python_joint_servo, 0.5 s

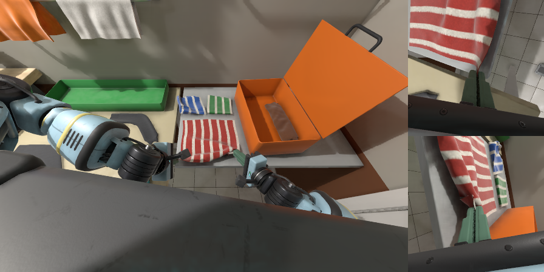R joints 43 45 -62 131 -11 -46 -27, 424 -79 825, 74 51 -43, 45 10 89, 2. L joints 110 44 -119 143 33 -77 30, 361 151 828, 44 -11 -89, -89 -17 -42, 2. Torso joints 415. Base. Head 9 57. Camera 178 11 1308, 53 9 -84, 16 -99 0
right.servo_j([0.753, 0.790, -1.087, 2.291, -0.186, -0.810, -0.473])
right.gripper.move(0.002)
left.servo_j([1.924, 0.762, -2.069, 2.499, 0.579, -1.341, 0.517])
left.gripper.move(0.002)
torso.move(0.415)
base.move(0.000, 0.000, 0.000)
head.move(0.160, 0.999)

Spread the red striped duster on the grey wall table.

right.servo_j([0.740, 0.795, -1.083, 2.288, -0.205, -0.787, -0.467])
right.gripper.move(0.000)
left.servo_j([1.922, 0.757, -2.070, 2.502, 0.579, -1.349, 0.520])
left.gripper.move(0.006)
head.move(0.160, 0.998)
